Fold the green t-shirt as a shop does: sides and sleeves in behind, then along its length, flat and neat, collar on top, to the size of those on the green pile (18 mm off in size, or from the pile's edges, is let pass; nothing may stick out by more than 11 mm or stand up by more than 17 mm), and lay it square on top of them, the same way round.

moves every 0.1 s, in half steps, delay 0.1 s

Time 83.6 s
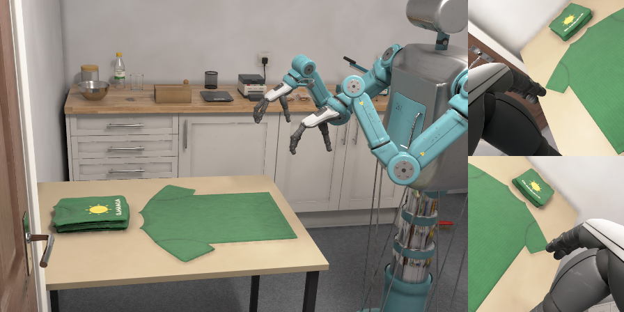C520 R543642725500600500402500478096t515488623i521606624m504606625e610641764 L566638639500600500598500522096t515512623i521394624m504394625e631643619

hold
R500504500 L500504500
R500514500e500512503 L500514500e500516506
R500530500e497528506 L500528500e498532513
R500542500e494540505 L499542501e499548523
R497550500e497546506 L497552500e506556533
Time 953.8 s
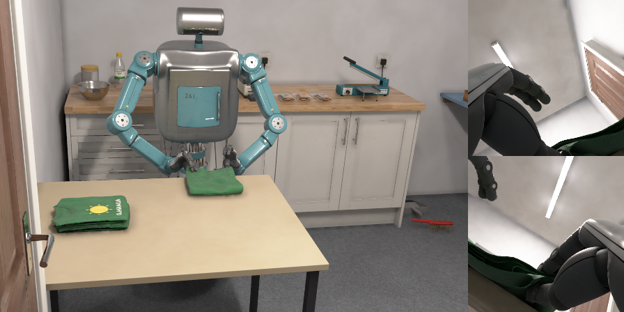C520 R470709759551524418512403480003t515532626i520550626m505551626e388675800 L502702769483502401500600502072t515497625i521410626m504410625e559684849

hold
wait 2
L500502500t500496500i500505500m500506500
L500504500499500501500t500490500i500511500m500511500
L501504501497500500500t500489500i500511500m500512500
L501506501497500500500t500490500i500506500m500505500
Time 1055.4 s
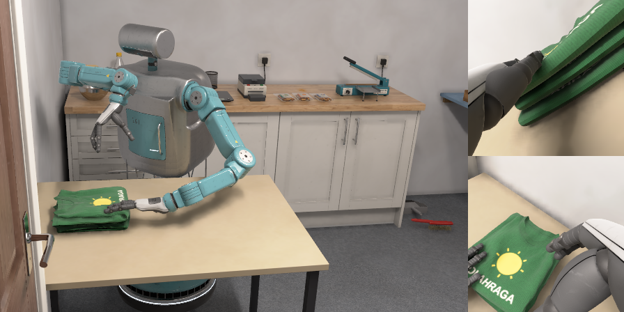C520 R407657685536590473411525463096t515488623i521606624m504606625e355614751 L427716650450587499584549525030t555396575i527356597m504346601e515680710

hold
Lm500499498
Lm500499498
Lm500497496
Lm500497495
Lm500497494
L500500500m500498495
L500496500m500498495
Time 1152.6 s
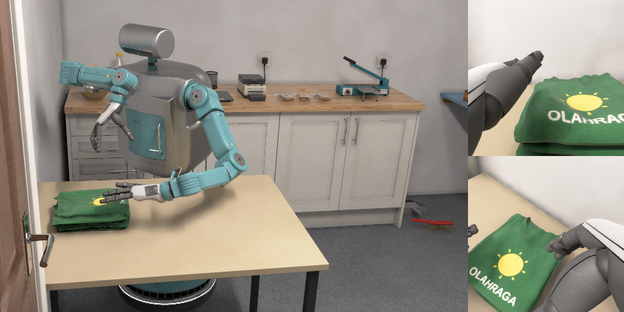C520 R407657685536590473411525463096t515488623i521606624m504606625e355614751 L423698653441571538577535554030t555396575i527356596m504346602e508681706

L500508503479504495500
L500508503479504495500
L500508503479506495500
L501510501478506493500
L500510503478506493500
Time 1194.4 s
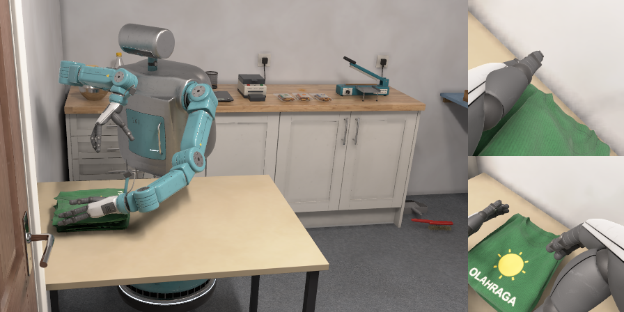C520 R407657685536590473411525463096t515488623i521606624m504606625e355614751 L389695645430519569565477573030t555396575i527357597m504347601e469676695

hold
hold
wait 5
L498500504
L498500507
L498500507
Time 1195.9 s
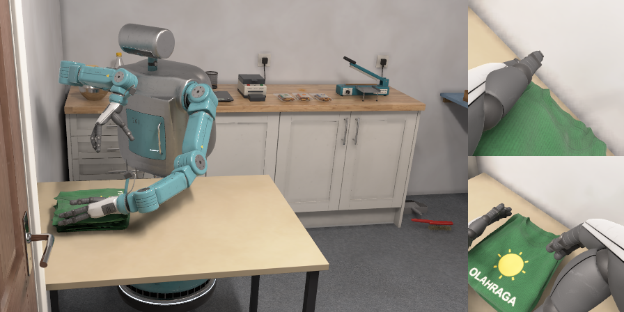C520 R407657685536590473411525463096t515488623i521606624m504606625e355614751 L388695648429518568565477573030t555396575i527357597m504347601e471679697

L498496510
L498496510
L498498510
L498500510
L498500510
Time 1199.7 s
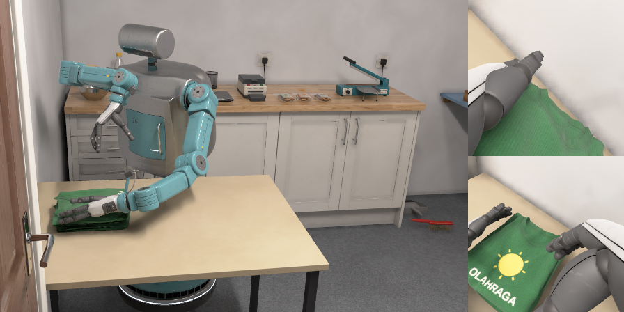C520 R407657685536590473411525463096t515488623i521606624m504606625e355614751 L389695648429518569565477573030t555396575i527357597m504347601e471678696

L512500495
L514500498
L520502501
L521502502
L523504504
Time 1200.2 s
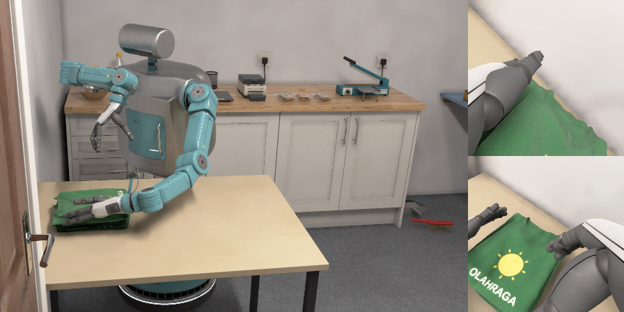C520 R407657685536590473411525463096t515488623i521606624m504606625e355614751 L393695647429518568565477573030t555396575i527357597m504347601e474679696

L525504504
L525502504
L524502505
L521502505
L520504504
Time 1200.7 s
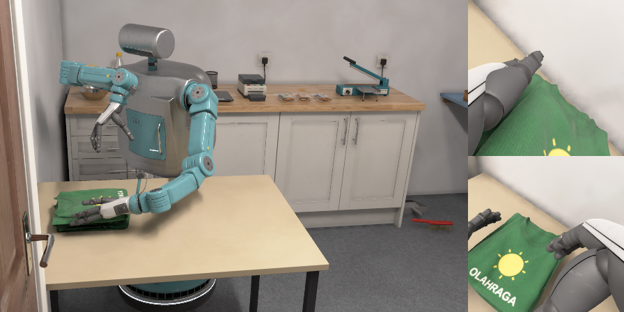C520 R407657685536589473411525463096t515488623i521606624m504606625e355614751 L399695648429518568565477573030t555396575i527357597m504347601e479681698

hold
L504500502
hold
hold
hold
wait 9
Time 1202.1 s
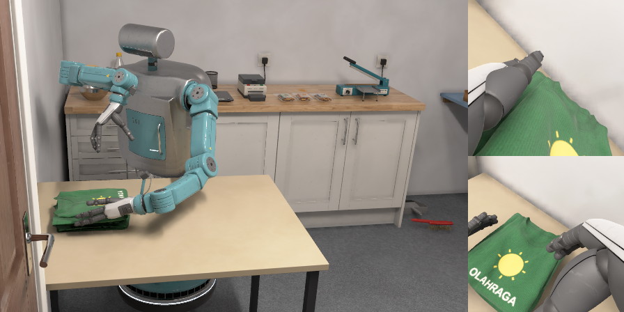C520 R407657685536590473411525463096t515488623i521606624m504606625e355614751 L401696648429518569565477573030t555396575i527357597m504347601e481681698

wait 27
L504502502
L510502502
L513502502
L514502503499500501500
L514504503
L517504503499500501500
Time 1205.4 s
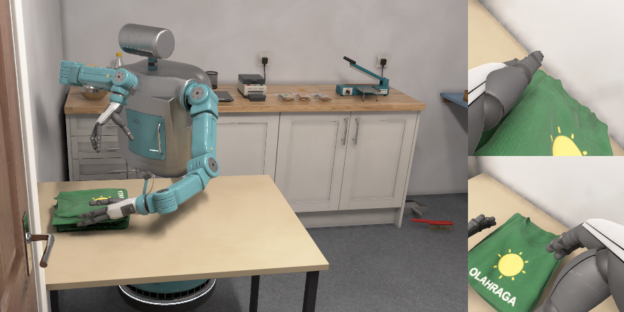C520 R407657685536589473411525463096t515488623i521606624m504606625e355614751 L404696649429518568565478573030t555396575i527357597m504347601e483683700

L517504503499500501500e517502503
L515504505499500501500e518502505
L515504505497500503500
L515504505
L514502503
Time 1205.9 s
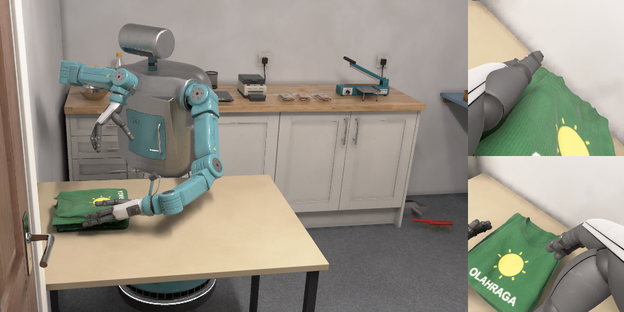C520 R407657685536589473411525463096t515488623i521606624m504606625e355614751 L408697650429518568565480573030t555396575i527357597m504347601e487684701

L514502503499500501500
L513504505497498503500
L511504503497498503500
L508502503497500503500
L506500503
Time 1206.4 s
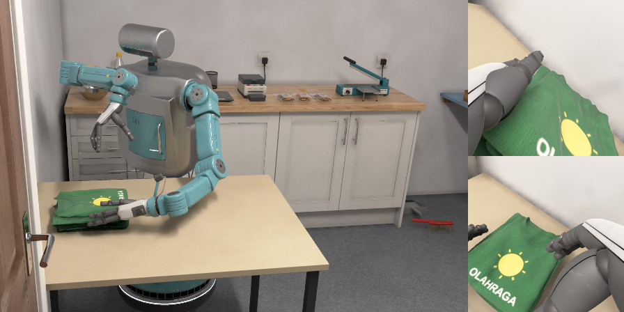C520 R407657685536590473411525463096t515488623i521606624m504606625e355614751 L411698651428518567565483574030t555396575i527357597m504347601e489685703

L503500503499500501500
L503500503497498503500
L500500508
L498500513
L495500515
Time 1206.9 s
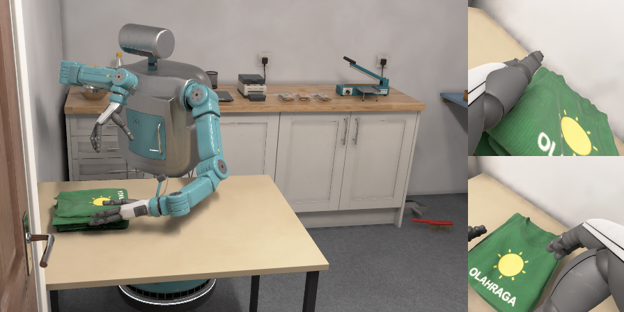C520 R407657685536590473411525463096t515488623i521606624m504606625e355614751 L412698652427518566564485575030t555396575i527357597m504347601e491687705

L497500517
L497498517
L498494513
L497496511
L497496508
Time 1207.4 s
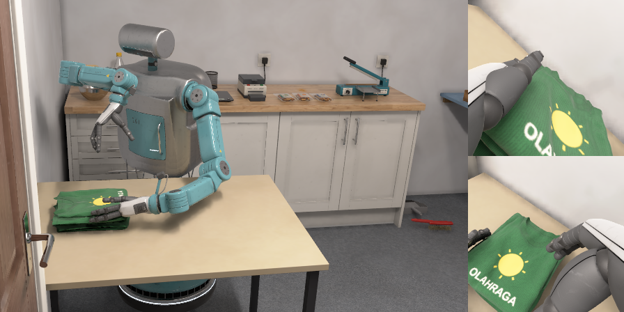C520 R407657685536590473411525463096t515488623i521606624m504606625e355614751 L411697656427518566564485575030t555396575i527357597m504347601e493688707

L497498508
L497498508
hold
L500500503
hold
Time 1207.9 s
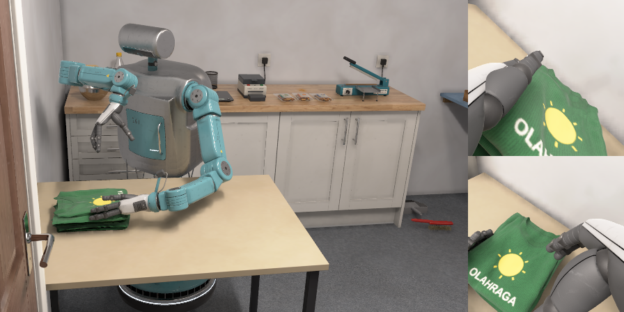C520 R407657685536590473411525463096t515488623i521606624m504606625e355614751 L410697658427518566564485575030t555396575i527357597m504347601e494689708

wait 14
L502500493
L505500485
L506500480
L508500479
L509500483
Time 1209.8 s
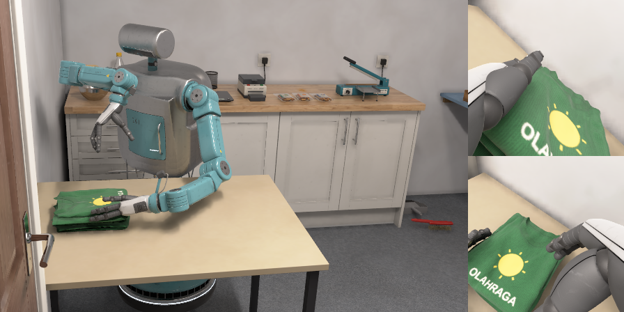C520 R407657685536590473411525463096t515488623i521606624m504606625e355614751 L411697655427518566565485575030t555396575i527357597m504347601e492687706

L509500489
L512500495
L514502498
L517502501500498500500
L520502504
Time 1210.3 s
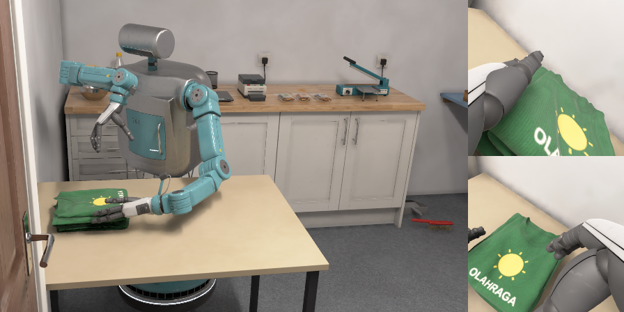C520 R407657685536590473411525463096t515488623i521606624m504606625e355614751 L414697653427518566564485575030t555396575i527357597m504347601e493687705

L524502505500498500500
L525504504
L524502505500498500500
L524504505
L523502504
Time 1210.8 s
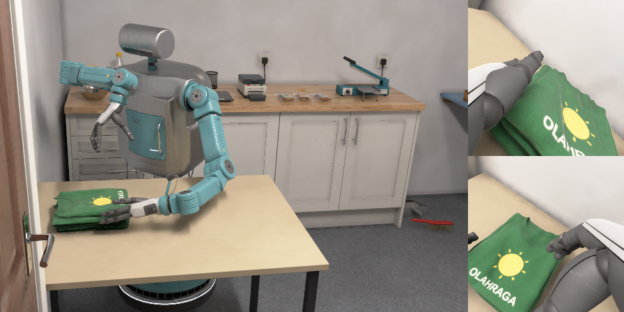C520 R407657685536589473411525463096t515488623i521606624m504606625e355614751 L420698654426518565563485576030t555396575i527357597m504347601e498688708

L518502505
L511500503
hold
L500500500
hold
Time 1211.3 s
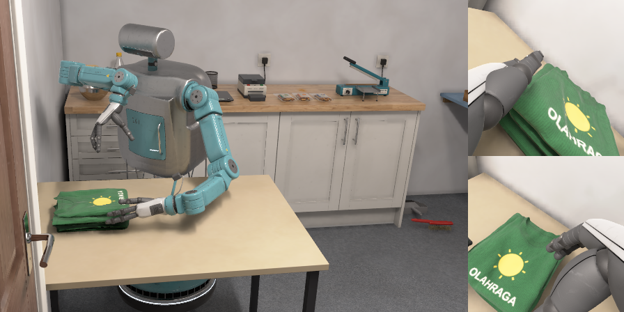C520 R407657685536590473411525463096t515488623i521606624m504606625e355614751 L423698655426518565563485576030t555396575i527357597m504347601e500688709

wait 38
L499502501500498500500
L500502503
L500502506
L500500506
L498500507
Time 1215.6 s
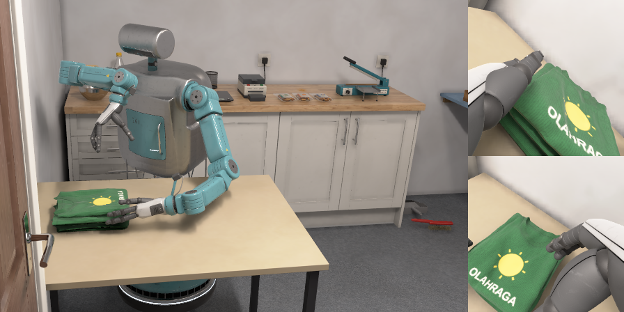C520 R407657685536590473411525463096t515488623i521606624m504606625e355614751 L423699655425518564562485577030t555396575i527357597m504347601e501688710

L500500508500498503500
L498502510
L498502510
L498500510
L498500510499498501500
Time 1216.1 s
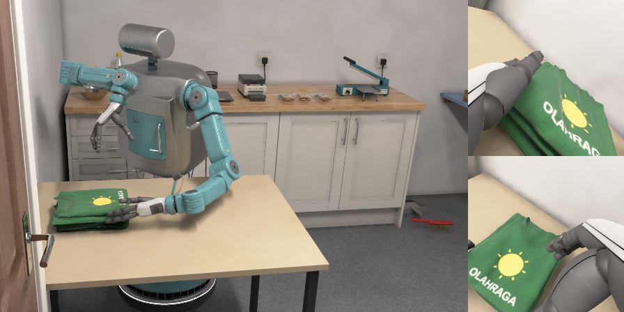C520 R407657685536590473411525463096t515488623i521606624m504606625e355614751 L423699657424517563562486578030t555396575i527357597m504347601e502690712

L497498511
L497494511
L498494510
L498496510
L498498510
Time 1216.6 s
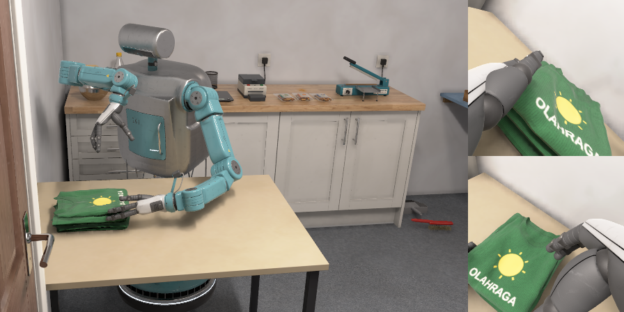C520 R407657685536590473411525463096t515488623i521606624m504606625e355614751 L422698660424517562561487578030t555396575i527357597m504347601e504691715

L497498508
L498500507
L500500506
hold
L499500501m500500501
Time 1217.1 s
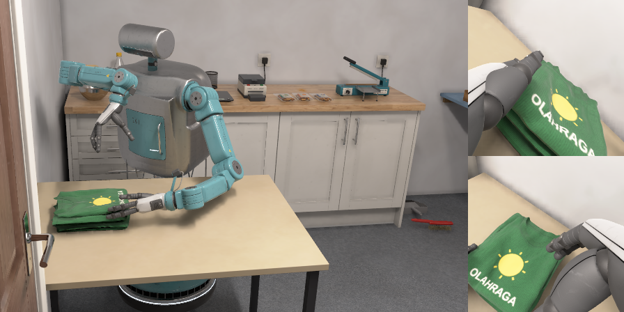C520 R407657685536590473411525463096t515488623i521606624m504606625e355614751 L422697662424517562561487578030t555396575i527357597m504347601e505691716

L499500501
hold
hold
hold
Lm500501500
hold
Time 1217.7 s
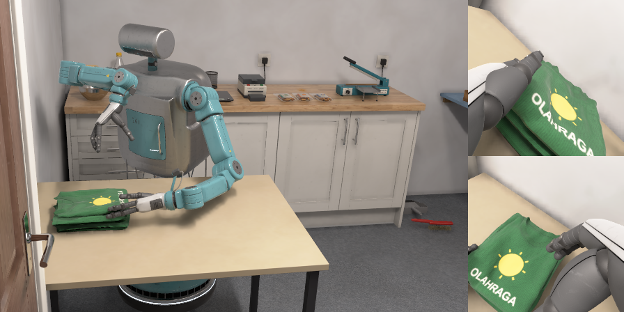C520 R407657685536590473411525463096t515488623i521606624m504606625e355614751 L422697662424517562561487578030t555396575i527357597m505347602e505691716

hold
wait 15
L501500499
L503500489501502499500
L506498480
L507496475501502499500
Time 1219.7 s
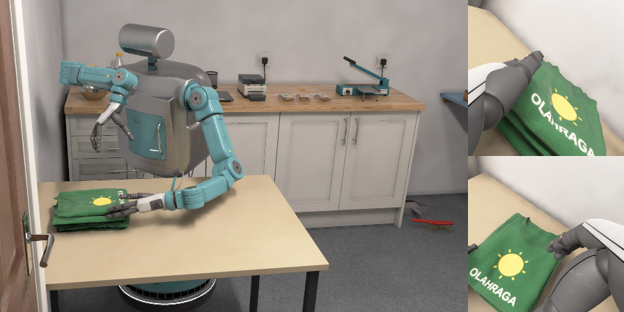C520 R407657685536590473411525463096t515488623i521606624m504606625e355614751 L422697661424517563562486578029t555396575i527357597m505347602e504690714

L508496473500504497500
L507496478
L505494482499504496500
L502490487495504494500
L502486490490504490500
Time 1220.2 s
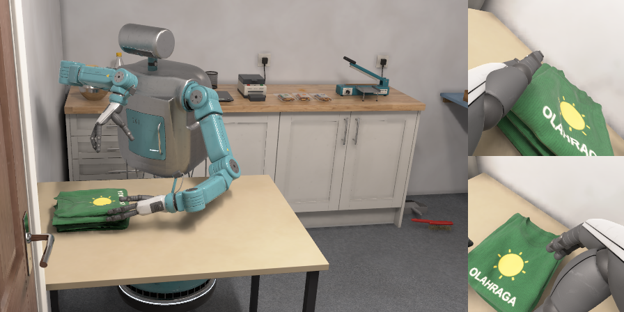C520 R407657685536590473411525463096t515488623i521606624m504606625e355614751 L424696655427519565564485576029t555396575i527357597m505347602e501687708

L502486493489506488500
L499482493488506490500
L496478493488506490500
L497474494486506488500
L497472494488506487500
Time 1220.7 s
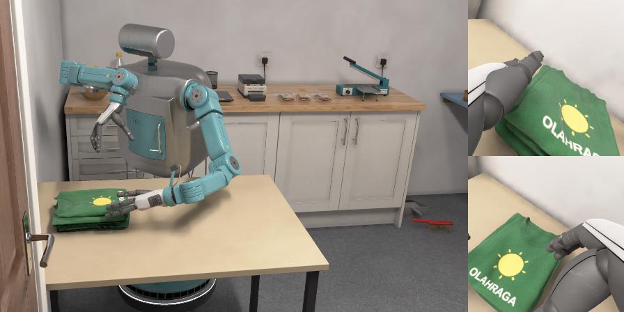C520 R407657685536590473411525463096t515488623i521606624m504606625e355614751 L424692653433533566566487574029t555396575i527357597m505347602e502682704

L497470494488506487500
L496468496485508487500
L496470496485508487500
L495470494485508487500
L495472491486510488500
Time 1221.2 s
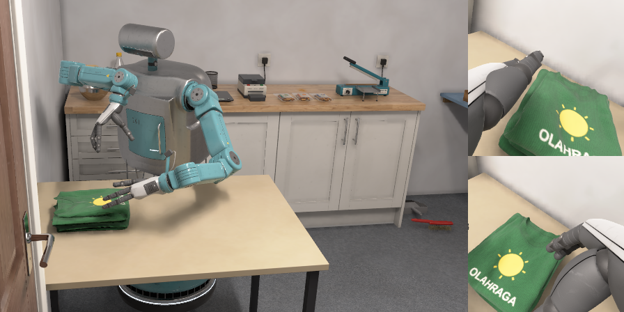C520 R407657685536590473411525463096t515488623i521606624m504606625e355614751 L423685652442549565569488571029t555396575i527357597m505347602e501676699

L495472491486514488500
L495474491486516488500
L496474493486518491500
L496474493486518491500
L495472491485516490500
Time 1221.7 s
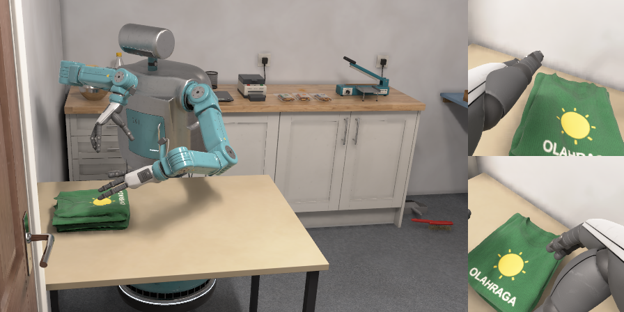C520 R407657685536590473411525463096t515488623i521606624m504606625e355614751 L423678650456562565577489563029t555396575i527357597m505347602e496668692

L495472491486516488500
L495474491486518488500
L495476491486518491500
L495476491486516491500
L495476491488516490500
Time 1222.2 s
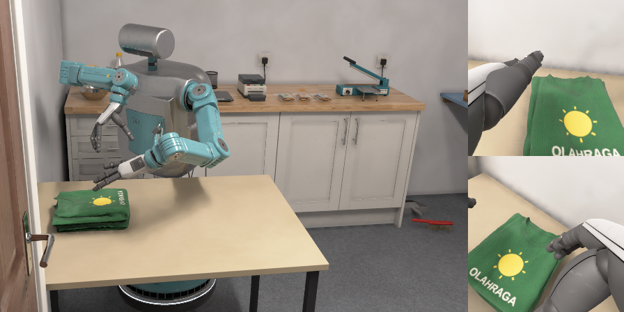C520 R407657685536590473411525463096t515488623i521606624m504606625e355614751 L422672648472574562585489551029t555396575i527357597m505347602e489659687

L495476491488516490500
L493476493486516491500
L496476493486516491500
L495478494488516490500
L495480494488514490500
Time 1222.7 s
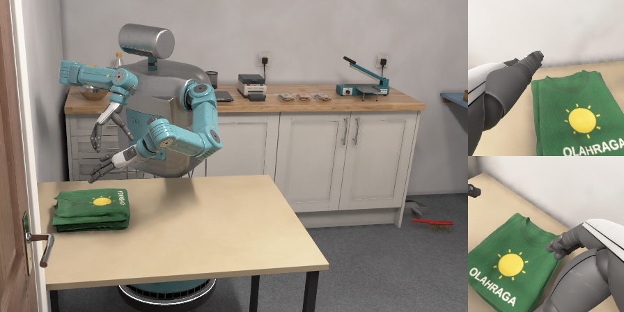C520 R407657685536590473411525463096t515488623i521606624m504606625e355614751 L421666645488582555591487540029t555396575i527357597m505347602e481650683

L493480493489514491500
L496482493489514491500
L496482493490514493500
L495482494490512493500
L495484494490512493500
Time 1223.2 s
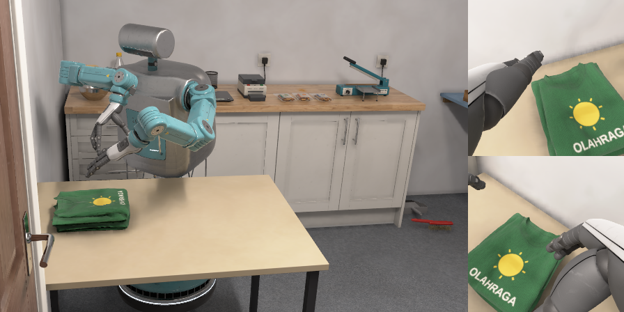C520 R407657685536590473411525463096t515488623i521606624m504606625e355614751 L420662643501588548594483530029t555396575i527357597m505347602e475642682

L496486496490512493500
L496486496492510494500
L497486494492510494500
L496488496492510494500
L497488497493508495500
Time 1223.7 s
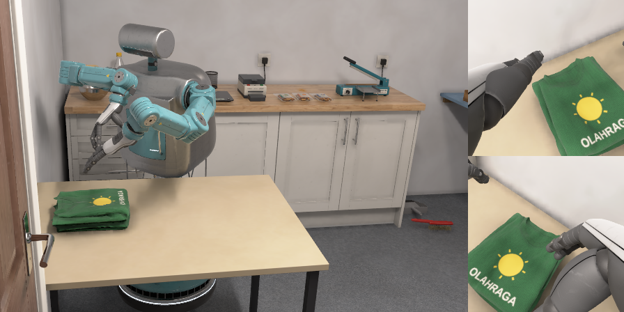C520 R407657685536590473411525463096t515488623i521606624m504606625e355614751 L420658642510591540595479522029t555396575i527357597m505347602e470636682

L497490497493506495500
hold
L499498499499502499500
hold
L500500500
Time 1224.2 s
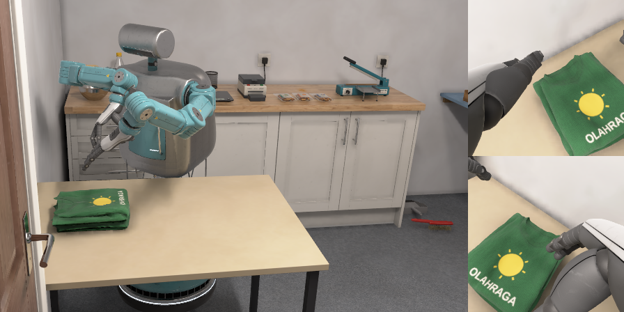C520 R407657685536590473411525463096t515488623i521606624m504606625e355614751 L419656641514592536596478519029t555396575i527357597m505347602e468634682

hold
hold
hold
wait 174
R505500506501498501500 L508500506500498503500
R509498513500496503500 L517498512500496503500
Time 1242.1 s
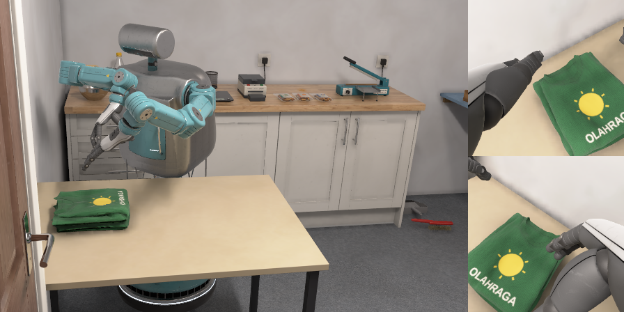C520 R407657685536590474411524462096t515488623i521606624m504606625e355613751 L420656641514592536596478520029t555396575i527357597m505347602e470635682

R513496518498494504500 L525498515498494504500
R513496520498494504500 L528496518500494506500e558524501
R515496522500494506500e505478506 L530498521500492506500e568520503
R519496523498492507500e508466509 L533498524500492506500e565520505
R519496526498492507500e507468510 L534496525498492507500
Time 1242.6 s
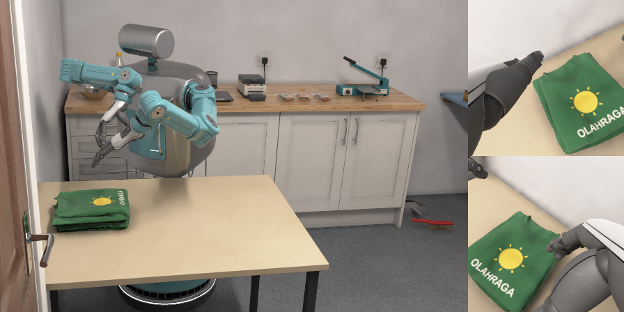C520 R411656690533591474412520457096t515488623i521606624m504606625e356609752 L427656646507593536595483526029t555396575i527357597m505347602e484641682

R520496528498492507500e505482506 L537496528500492508500
R520496528498490507500 L538496530500490508500
R522496529498490507500 L541496530498490507500
R523496531497490508500 L543496531498490507500
R523494531497490508500 L543496531497490508500
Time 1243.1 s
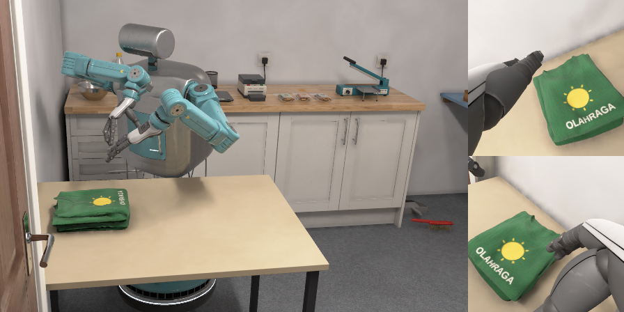C520 R416655698529592475415513449096t515488623i521606624m504606625e358606753 L437655654498594534594490534029t555396575i527357597m505347602e501647687

R524494532497490508500 L544496533497488508500
R524496532498490507500 L544496533498488507500
R523496531497490506500e517472509 L544496533500490508500
R520496528495492507500e522460515 L541496533498492510500
R520496528497492508500e521466514 L541496533497490508500
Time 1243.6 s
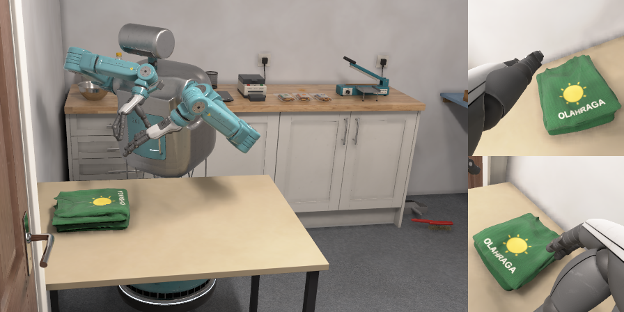C520 R422654705525593474419505442096t515488623i521606624m504606625e362600755 L448654662487594531590498543029t555396575i527357597m505347602e520648696

R520496528498492507500 L540496531497490506500
R517494525497490506500 L537496528497492506500
R516496523497492506500 L533496527497492506500e572420566
R516496520497494506500e514486506 L529496525498494504500e569368578
R515496519497494506500e517480509 L526496522498494504500e547360577
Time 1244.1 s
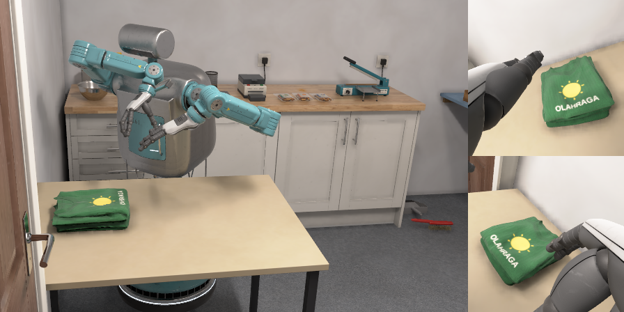C520 R427653712521594473423499436096t515488623i521606624m504606625e366596756 L456653670481594527587504549029t555396575i527357597m505347602e538631712

R512498516498494504500e514478512 L525496518498492504500e527400565
R509500513498494504500e512480510 L522498515498494504500e516442550
R507500507e508486509 L515500508500496503500e510472529
L508500503
hold
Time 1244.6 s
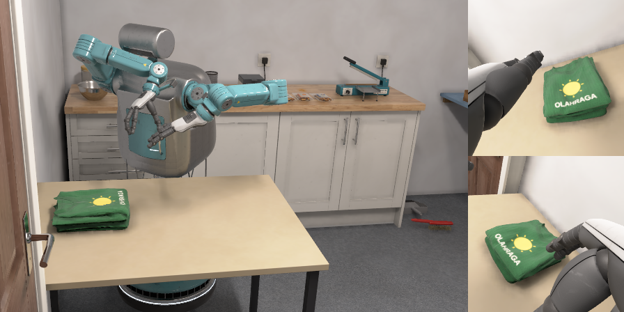C520 R429652715520594473426496433096t515488623i521606624m504606625e369592759 L461652673477594525584507553029t555396575i527357597m505347602e543615723

hold
hold
hold
hold
hold
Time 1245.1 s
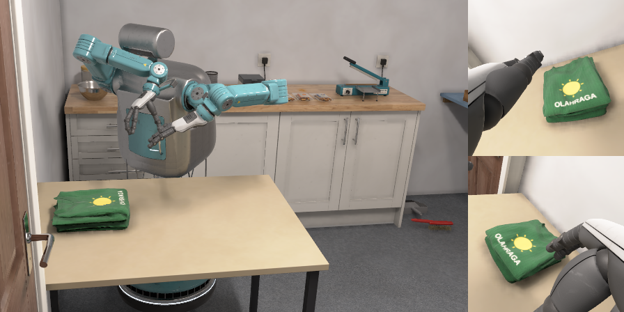C520 R429652715520594473426496433096t515488623i521606624m504606625e369592759 L461652673477594525584506553029t555396575i527357597m505347602e543615723

hold
hold
hold
hold
hold
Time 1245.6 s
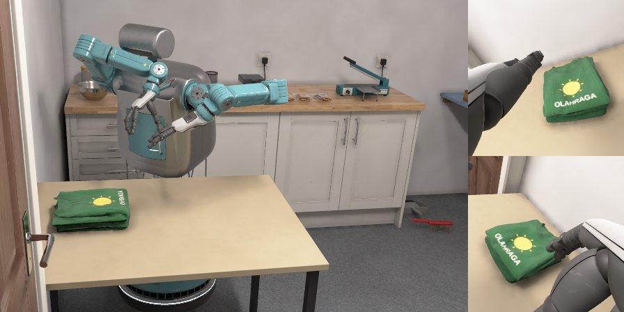C520 R429652715520594473426496433096t515488623i521606624m504606625e369592759 L461652673477594525585506553029t555396575i527357597m505347602e543616723

done
